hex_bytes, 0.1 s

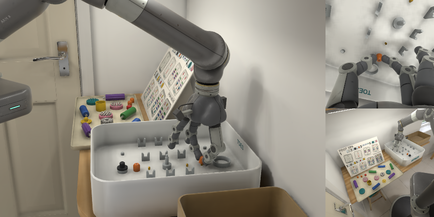R 106 473 956, -3 100 4, -57 -5 82, 10, tips 0 -19 175, 30 97 175, 0 14 177, -30 97 175. Base. Camera 539, 0 34 94, 100 0 0

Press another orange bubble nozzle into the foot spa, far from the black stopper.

7FF7FC82E800800800FFF8008008008007F18048008008008007F080B800800800
